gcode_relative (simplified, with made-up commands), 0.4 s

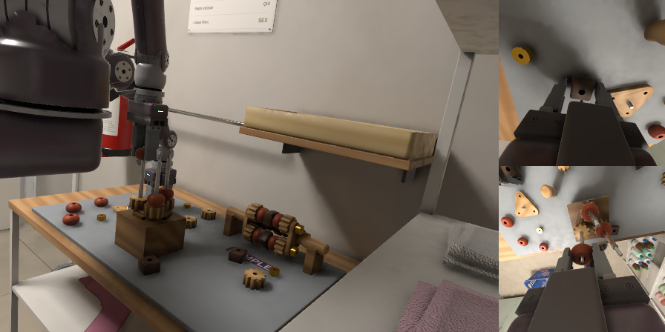R 367 59 248, 0 0 -100, 0 -100 0, 40. L 564 242 28, 0 0 -100, -100 -3 0, 56. Base. Camera -109 -621 405, 78 59 -19, 62 -77 14

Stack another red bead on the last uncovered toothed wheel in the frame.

T1 G91 G1 X0.2 Y-0.4 Z-33.9 A0.0 B0.0 C0.0 S37.6
